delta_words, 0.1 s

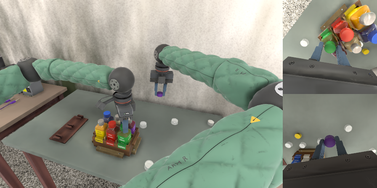R 105 386 673, 0 100 0, 100 0 -9, 31. L -64 419 454, -1 100 0, -32 0 95, 39. Camera 556, 1 50 86, 100 -2 0

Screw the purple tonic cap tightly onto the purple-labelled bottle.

R right 0 close 6 L up 1 tipaway 0 open 7
